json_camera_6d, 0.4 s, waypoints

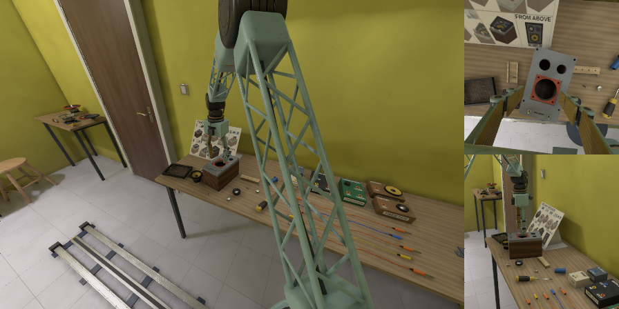R -90 12 970, -1 84 54, 87 27 -41, 99. Base. Head -24 32. Camera 722, 0 -84 -54
{"arm": {"position": [-0.090, 0.012, 0.970], "rotation": [0.493, -0.469, 0.733, 0.870, 0.273, -0.410], "gripper": 0.099}, "base": [0.000, 0.000, 0.000], "head": [-0.412, 0.567]}

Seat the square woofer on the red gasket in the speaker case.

{"arm": {"position": [-0.140, 0.004, 0.965], "rotation": [-0.008, -0.569, 0.822, 1.000, -0.028, -0.009], "gripper": 0.099}, "base": [0.000, 0.000, 0.001], "head": [-0.412, 0.567]}
